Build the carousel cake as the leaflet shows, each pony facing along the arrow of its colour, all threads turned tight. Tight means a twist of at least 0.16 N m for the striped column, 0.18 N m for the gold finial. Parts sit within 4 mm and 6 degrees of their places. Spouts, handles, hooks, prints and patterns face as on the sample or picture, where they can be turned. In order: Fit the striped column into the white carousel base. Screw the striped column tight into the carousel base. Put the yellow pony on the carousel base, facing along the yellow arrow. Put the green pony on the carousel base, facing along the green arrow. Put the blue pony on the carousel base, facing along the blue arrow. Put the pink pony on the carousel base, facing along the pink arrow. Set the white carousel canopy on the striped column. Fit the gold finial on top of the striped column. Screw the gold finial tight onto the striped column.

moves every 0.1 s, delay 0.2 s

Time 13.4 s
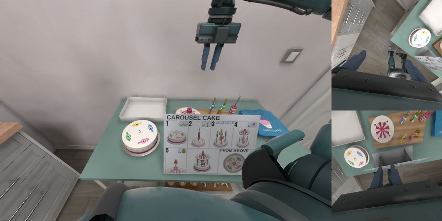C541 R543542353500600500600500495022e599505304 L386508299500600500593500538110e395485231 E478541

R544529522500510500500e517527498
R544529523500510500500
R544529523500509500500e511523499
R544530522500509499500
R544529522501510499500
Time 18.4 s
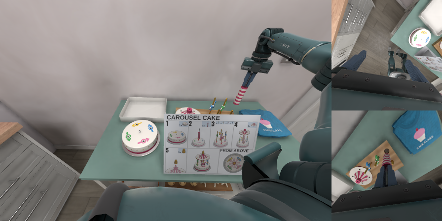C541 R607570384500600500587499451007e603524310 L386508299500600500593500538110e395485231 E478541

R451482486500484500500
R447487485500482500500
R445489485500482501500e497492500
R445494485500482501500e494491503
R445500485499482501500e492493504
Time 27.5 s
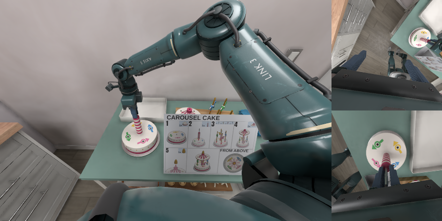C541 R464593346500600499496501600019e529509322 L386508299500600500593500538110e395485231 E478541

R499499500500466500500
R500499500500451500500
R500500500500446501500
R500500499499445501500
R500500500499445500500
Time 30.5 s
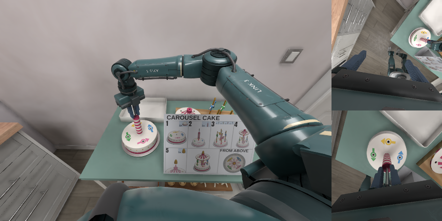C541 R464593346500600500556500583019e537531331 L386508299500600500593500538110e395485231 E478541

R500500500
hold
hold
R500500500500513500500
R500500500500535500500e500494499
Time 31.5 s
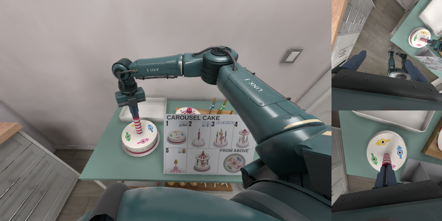C541 R464593346500600499598501521007e537529330 L386508299500600500593500538110e395485231 E478541

R499505499501555499500
R499506499501555499500e498493498
R499506499501556499500
R498506499500556498500
R498506499500555498500
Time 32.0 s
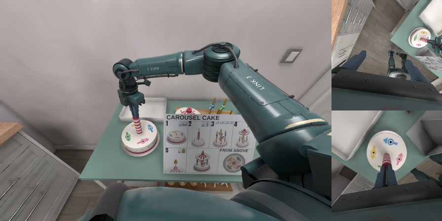C541 R464593346499600499567500425007e537526330 L386508299500600501593500538110e395485232 E478541

R498506500500555498500
R498506500500556498500
R498506500500556498500
R498506501499555498500e492494497
R498506501499555498500
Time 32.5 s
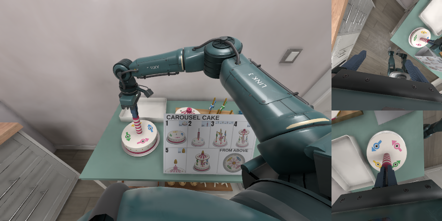C541 R464593346498600500469500405007e537523330 L386508299500600501593500538110e394485232 E478541

R498506501499555498500
R498506501499555498500
R498506502498556499500
R499506502498556499500
R499506502498556499500
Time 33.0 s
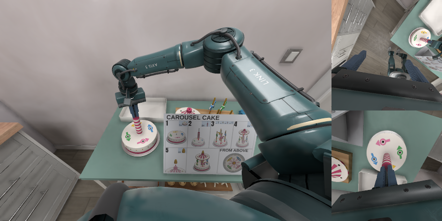C541 R464593346499600501402499479007e535518328 L386508299500600501593500538110e395485232 E478541

R499506502498556499500e493493496
R499506502498556500500e492491495
R500506502499555500500e494494496
R500506502499556500500e495495496
R500506502499556500500
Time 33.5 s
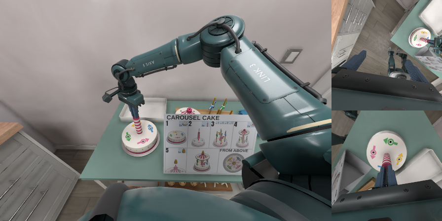C541 R464593346500600501433499574007e532513325 L386508299500600501593500538110e395485232 E478541

R500506501499556500500
R501506501499543500500
R501506501499521500500
hold
hold
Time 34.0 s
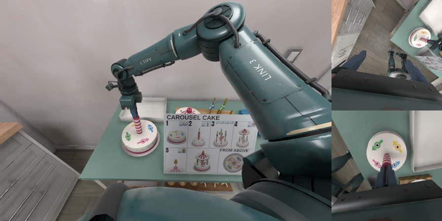C541 R464593346500600500507500600007e529509323 L386508299500600501593500538110e395485232 E478541

R501506501500500500512
hold
hold
hold
R500500500500495501500
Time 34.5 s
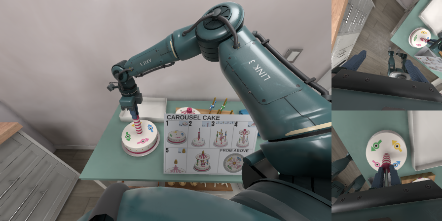C541 R464594346500600500508500600019e529509322 L386508299500600500593500538110e395485231 E478541

R500498500499476501500
R500495500499456500500
R500496500500447500500
R500499500500445500500
R499500500500444500500
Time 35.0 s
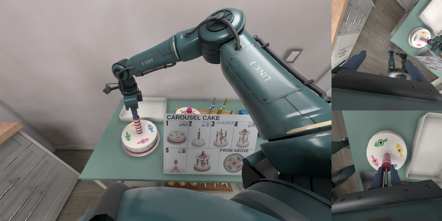C541 R464593346500600499455501589019e532512324 L386508299500600500593500538110e395485231 E478541

R499500500500444500500
R500500500499444501500
R501500500499444501500e504507504
R500500500500444500500
R500500499500444500500
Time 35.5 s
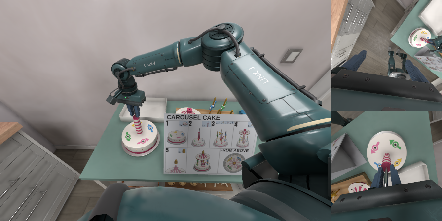C541 R464593346500600499400500505019e534518327 L386508299500600500593500538110e395485231 E478541

R500501500500445501500
R500501500500445501500
R500500500500444500500
R499500500500444500500
R500500500499444500500e500504501
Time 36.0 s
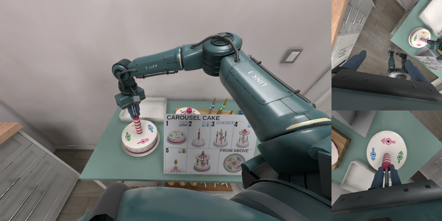C541 R464593346500600500446500416019e536522329 L386508298500600500593500538110e395485231 E478541

R500500500499445500500
R500500500500445500500
R500500500500445500500
R500500500499444501500
R500500500499444501500
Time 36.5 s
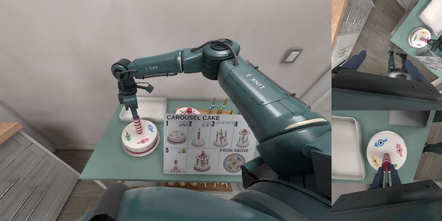C541 R464593346500600500545500411019e536525330 L386508298500600500593500538110e395485231 E478541

R500501500500444500500
R499500500500444500500e499502500
R500500500500445500500
R500500500500445500500
R500500499499444500500
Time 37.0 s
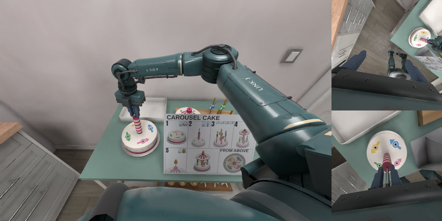C541 R464593346500600500600500495019e537528330 L386508299500600500593500538110e395485231 E478541

R500500500499445500500
R500500500500444500500
R500501500500448500487
R500500500500468500500e500499500
R500500500500489500500
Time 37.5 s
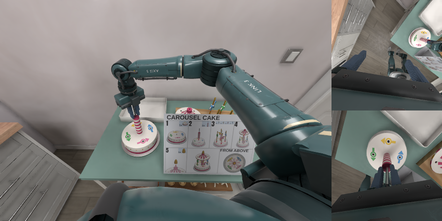C541 R464593346500600500556500583017e537531331 L386508299500600500593500538110e395485231 E478541

hold
R499500500500504500500
R500500500500523500500
R500500500500544500500
R500500500500554500500
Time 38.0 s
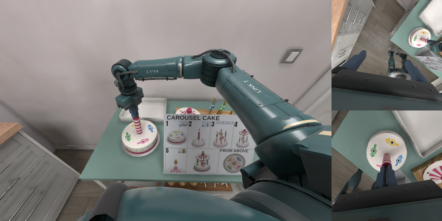C541 R464593346500600500560500580007e537531331 L386508299500600500593500538110e395485231 E478541

R499500499501556500500
R499501499501556500500
R499503499501555499500e498493498
R499504499501555499500
R499505499501556499500
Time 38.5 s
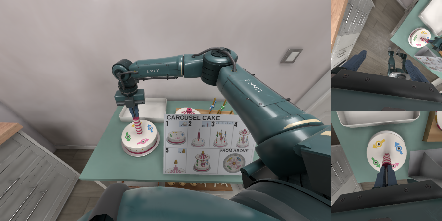C541 R464593346499600499600500491007e537529330 L386508299500600500593500538110e395485231 E478541

R499506499501556499500
R499506499500556499500
R498506500500555498500
R498506500500555498500e495493497
R498506500500556498500
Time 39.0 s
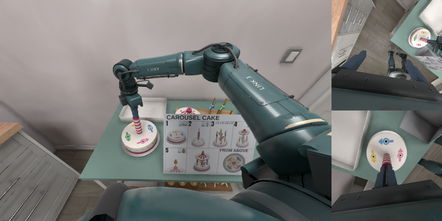C541 R464593346499600499541500409007e537526330 L386508299500600501593500538110e394485232 E478541

R498506500500556498500
R498506500500556498500
R498506500499555498500
R498506501499555498500
R498506501499556498500
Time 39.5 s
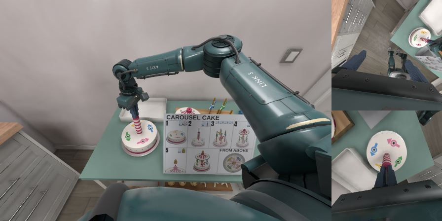C541 R464593346499600500442499418007e536522329 L386508299500600501593500538110e394485232 E478541

R498506501499556499500
R499506501499556499500e493493497
R499506501499556499500e493492496
R499506501499555499500
R499506501499556499500
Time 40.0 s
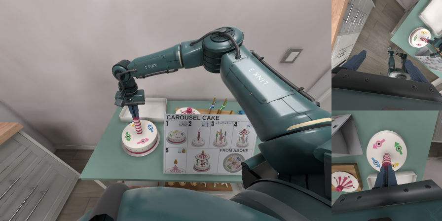C541 R464593346499600501400499509007e534518328 L386508299500600501593500538110e395485232 E478541

R499506501499556500500
R500506501499555500500
R500506501499555500500
R500506501499556500500
R500506501499552500500
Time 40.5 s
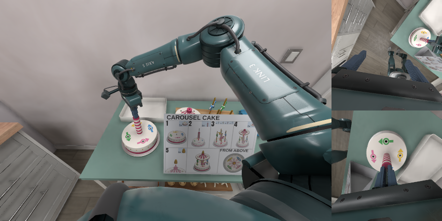C541 R464593346500600500458500591007e532513325 L386508299500600501593500538110e395485232 E478541

R500506501499533500500
hold
hold
hold
R500506500500500500512
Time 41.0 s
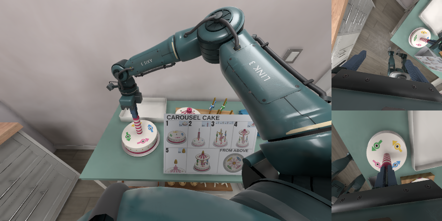C541 R464593346500600500507500600007e530511324 L386508299500600501593500538110e395485232 E478541

hold
hold
hold
R500499500499487500500
R500496500499464500500
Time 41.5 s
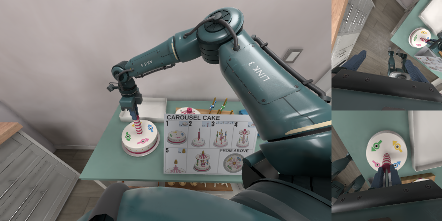C541 R464594346500600500508500600019e530511324 L386508299500600500593500538110e395485231 E478541

R500495501500449501500e505503503
R501498500500445501500
R500499500500444500500
R500500500500444500500
R500500501499445500500
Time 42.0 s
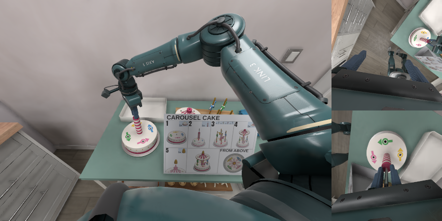C541 R464593346500600500428500570019e533515326 L386508299500600500593500538110e395485231 E478541

R500501500499444500500
R500500500500444501500
R500500500500444501500
R500500500500444500500
R500500500500444500500e501506502
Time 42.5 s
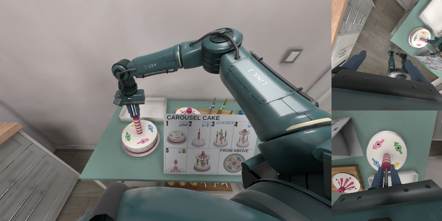C541 R464593346500600499404499473019e535520328 L386508299500600500593500538110e395485231 E478541

R500500500500444500500
R500501500499445500500
R500501499499445500500
R500500500500444501500
R500500500500444501500e502503501
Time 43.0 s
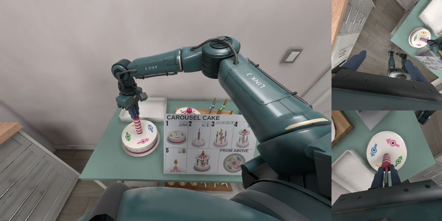C541 R464593346500600499475499403019e536524329 L386508299500600500593500538110e395485231 E478541

R500500500499444500500
R499500500499444500500
R499500500500445500500
R501500500500444500500
R500500500499445501500
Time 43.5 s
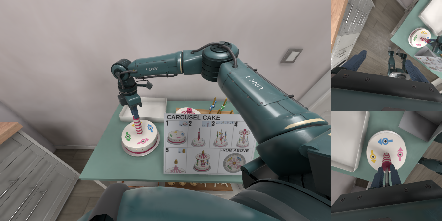C541 R464593346500600500572500431019e536527330 L386508299500600500593500538110e395485231 E478541

R500500500499444501500e501503501
R500500500500444500500
R500500500500444500500
R500501500500444500500
R500500500500444500500
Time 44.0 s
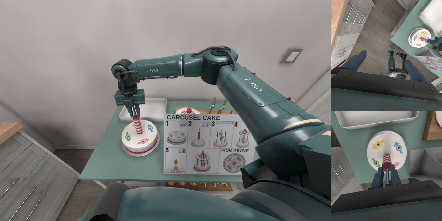C541 R464593346500600499596500528019e537530331 L386508299500600500593500538110e395485231 E478541

R500500500499444500500
R500500500499457500487
R500500500500479500500
hold
hold
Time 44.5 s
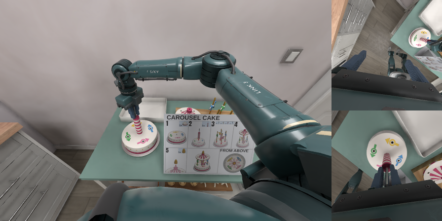C541 R464593346500600499545500589019e537532331 L386508299500600500593500538110e395485231 E478541

hold
hold
hold
hold
R500500500500513500500
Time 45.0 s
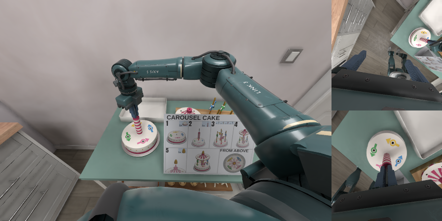C541 R464593346500600500545500589007e537532331 L386508299500600500593500538110e395485231 E478541

R500500500500535500500e500494499
R500500500500550500500
R500500499501555500500
R500501499501556500500
R499503499501555500500
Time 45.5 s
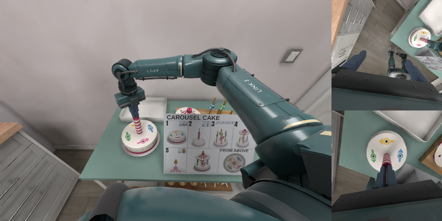C541 R464593346500600499590500543007e537530331 L386508298500600500593500538110e395485231 E478541

R499504499501555499500
R499506499501556499500
R499506499501556499500e498496499
R499506499501555499500e497495499
R499506499500555499500e496496499
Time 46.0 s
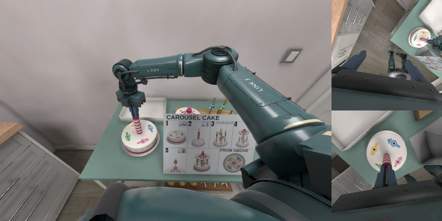C541 R464593346499600499583500444007e537528331 L386508299500600500593500538110e395485232 E478541

R498506499500556498500e494496498
R498506500500556498500e494496498
R498507500500555498500e494496498
R498506500500555498500e494496498
R498506500500555498500e494496498
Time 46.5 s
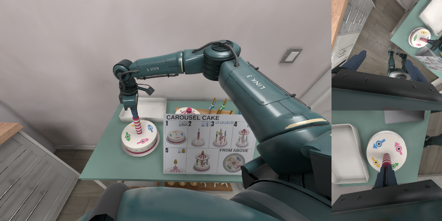C541 R464593346498600500492500400007e537525330 L386508299500600501593500538110e394485232 E478541

R498506500499555498500e493497498
R498506501499555498500e493495497
R498506501499556498500
R499506501499556499500
R499507501499556499500
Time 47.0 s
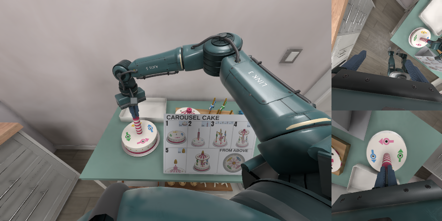C541 R464593346499600501410499456007e535521329 L386508299500600501593500538110e394485232 E478541

R499507501499555499500
R499507501499556499500
R499507501499555499500
R500507501499555500500e494493496
R500507501499556500500
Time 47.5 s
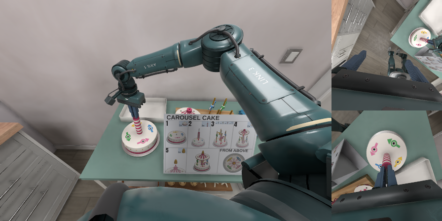C541 R464593346500600501417499556007e533517327 L386508299500600501593500538110e395485232 E478541

R500507501499556500500
R500507501499555500500
R500506501499543500500
R500506501500522500500
hold
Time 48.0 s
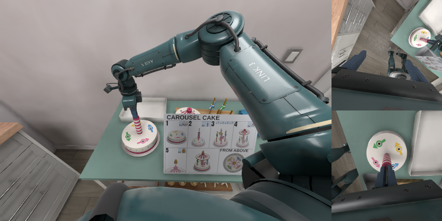C541 R464593346500600500500500600007e531512324 L386508299500600501593500538110e395485232 E478541

hold
R501506500499500500512
hold
hold
hold
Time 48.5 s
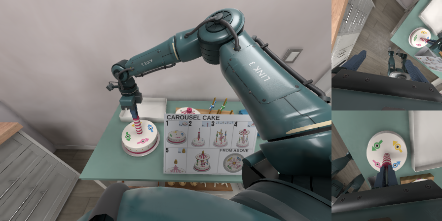C541 R464595345500600499505501600018e531512324 L386508299500600500593500538110e395485231 E478541

R500500501500496500500
R500498501500476500500
R500495500500455501500
R500496500500447501500
R500499500500445500500
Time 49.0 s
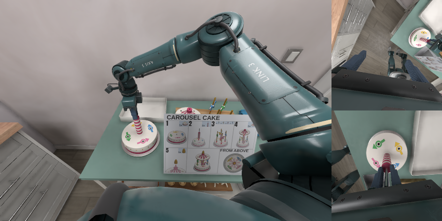C541 R464594346500600499471501596019e532513325 L386508299500600500593500538110e395485231 E478541

R500500500500444500500
R500501500500445500500
R500500500500445500500e502507503
R500500500499444500500
R500500500499444500500
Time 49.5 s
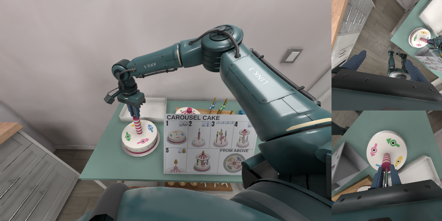C541 R464593345500600500403500523019e534518327 L386508299500600500593500538110e395485231 E478541

R500501500500444501500
R499500500500444501500
R500500500500445500500e501506502
R500500500500445500500
R500500500499444500500
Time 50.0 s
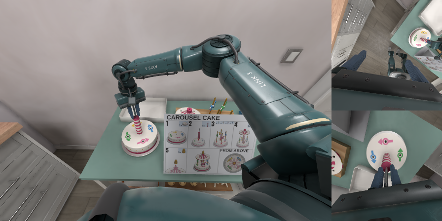C541 R464593346500600500431500427019e536523329 L386508299500600500593500538110e395485231 E478541

R500501500499444500500
R500500501500445501500e501503501
R500500500499444501500
R500500499499444500500
R500500500500444500500
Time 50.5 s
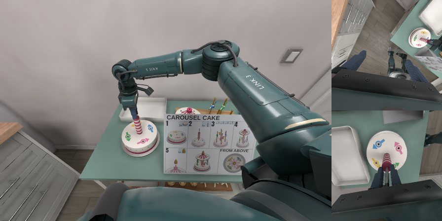C541 R464593346500600499529499404019e536526330 L386508298500600500593500538110e395485231 E478541

R500500500500445501500
R500500500500445500500
R500500500500444500500
R500500500499444500500e501501500
R500500500499444500500
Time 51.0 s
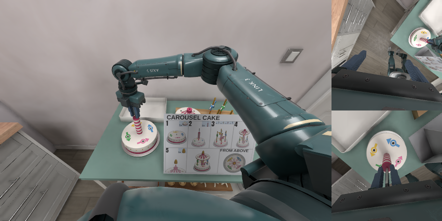C541 R464593346500600500597500477019e537529331 L386508299500600500593500538110e395485231 E478541

R499500500500444500500
R499501500500445501500
R500501500499445500500
R501500500500448500487
R500500500500468500500
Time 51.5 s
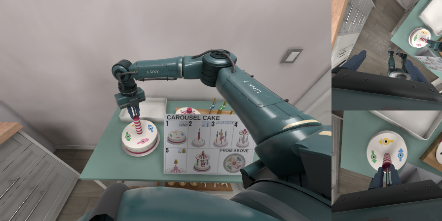C541 R464594346500600499568501573019e537532331 L386508299500600500593500538110e395485231 E478541

R500500500500489500500
hold
R500500500500503500500
R500500500500521500497
R500500500500541500500e501494499
